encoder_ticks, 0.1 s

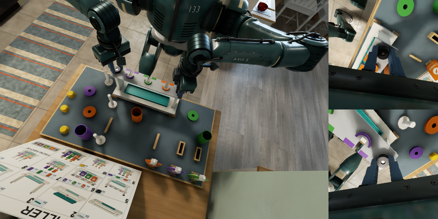R joints 122 43 -107 117 -66 86 11, 376 -153 926, -1 0 -100, 85 -53 0, 23. L joints 119 35 -103 114 113 -85 2, 379 107 925, 0 0 -100, 96 29 0, 24. Torso joints 252. Base. Camera 702 63 1416, -41 2 -91, -28 95 14
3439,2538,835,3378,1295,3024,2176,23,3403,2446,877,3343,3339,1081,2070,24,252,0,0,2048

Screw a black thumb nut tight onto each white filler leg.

3473,2530,794,3378,1308,3000,2450,0,3369,2452,916,3343,3319,1055,1780,0,251,0,0,2048
